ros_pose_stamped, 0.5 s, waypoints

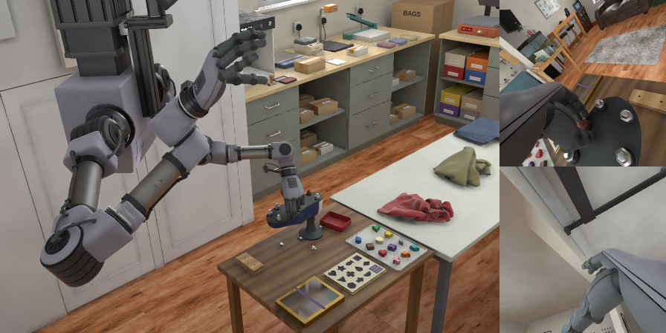R 451 -341 971, 96 26 11, 2 -45 90, 96, tips 15 -12 123, 26 105 124, 5 106 125, -16 106 122, -40 102 103. L 452 343 188, 0 1 -100, -28 96 1, 25, tips 15 -27 124, 22 -66 125, 5 -67 126, -11 -40 66, -27 -38 59. Base. Camera 556 -1279 1232, -13 88 -46, 99 11 -7
right_pose: {position: {x: 0.4512, y: -0.3411, z: 0.9714}, orientation: {x: 0.513, y: 0.426, z: 0.678, w: 0.309}}
right_gripper: {position: 0.0960}
right_thumb: {thumb_x: 0.0150, thumb_y: -0.0121, thumb_z: 0.1231}
right_index: {index_x: 0.0259, index_y: 0.1055, index_z: 0.1244}
right_middle: {middle_x: 0.0050, middle_y: 0.1064, middle_z: 0.1253}
right_ring: {ring_x: -0.0161, ring_y: 0.1062, ring_z: 0.1217}
right_little: {little_x: -0.0397, little_y: 0.1020, little_z: 0.1032}
left_pose: {position: {x: 0.4519, y: 0.3430, z: 0.1875}, orientation: {x: -0.139, y: 0.990, z: 0.006, w: 0.000}}
left_gripper: {position: 0.0247}
left_thumb: {thumb_x: 0.0147, thumb_y: -0.0269, thumb_z: 0.1242}
left_index: {index_x: 0.0222, index_y: -0.0664, index_z: 0.1251}
left_middle: {middle_x: 0.0050, middle_y: -0.0668, middle_z: 0.1256}
left_ring: {ring_x: -0.0113, ring_y: -0.0402, ring_z: 0.0656}
left_little: {little_x: -0.0271, little_y: -0.0380, little_z: 0.0594}
base: {forward: 0.0000, left: 0.0000, turn_left: 0.000}

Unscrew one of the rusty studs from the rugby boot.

right_pose: {position: {x: 0.4516, y: -0.3421, z: 0.9716}, orientation: {x: 0.513, y: 0.427, z: 0.678, w: 0.309}}
right_index: {index_x: 0.0259, index_y: 0.1054, index_z: 0.1244}
right_ring: {ring_x: -0.0161, ring_y: 0.1062, ring_z: 0.1218}
left_pose: {position: {x: 0.4538, y: 0.3432, z: 0.1895}, orientation: {x: 0.241, y: 0.971, z: 0.001, w: -0.003}}
left_gripper: {position: 0.0251}
left_thumb: {thumb_x: 0.0147, thumb_y: -0.0267, thumb_z: 0.1240}
left_index: {index_x: 0.0225, index_y: -0.0665, index_z: 0.1252}
left_middle: {middle_x: 0.0050, middle_y: -0.0674, middle_z: 0.1261}
left_ring: {ring_x: -0.0115, ring_y: -0.0404, ring_z: 0.0653}
left_little: {little_x: -0.0273, little_y: -0.0379, little_z: 0.0588}
base: {forward: 0.0000, left: -0.0001, turn_left: 0.000}
